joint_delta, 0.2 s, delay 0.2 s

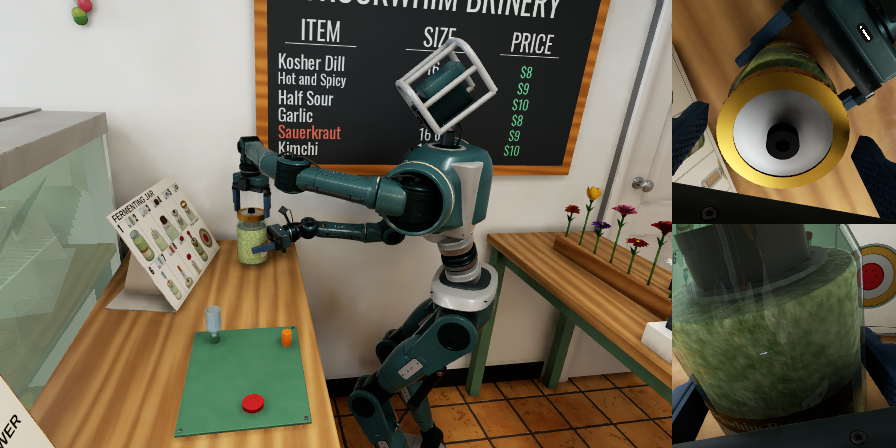R joints 30 -2 -33 69 -110 23 -57, 605 107 862, 62 77 -14, 78 -63 0, 100. L joints 95 12 -92 50 -85 93 -55, 602 102 979, -1 0 -100, -100 6 1, 108. Torso joints 369. Base. Camera -183 1214 1454, 37 -86 -36, -91 -42 5

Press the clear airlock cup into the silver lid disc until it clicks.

R502501499495506505495490 L507499491495511500948500 B500500500
